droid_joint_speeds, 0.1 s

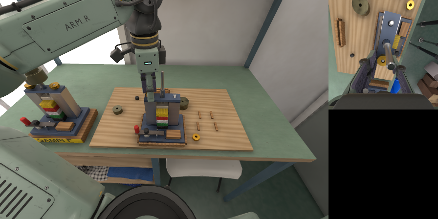R joints -55 117 59 115 -128 -103 26, 566 -81 177, 1 0 -100, -99 13 -1, 34. Torso joints 604. Base. Head -17 47. Camera 232 -24 454, 65 -20 -73, -30 -95 0

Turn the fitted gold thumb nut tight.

[0.01, -0.03, 0.02, 0.02, 0.02, 0.01, -2.11, 0.72, 0.011, 0.000, 0.000, 0.00, 0.00, 0.00]
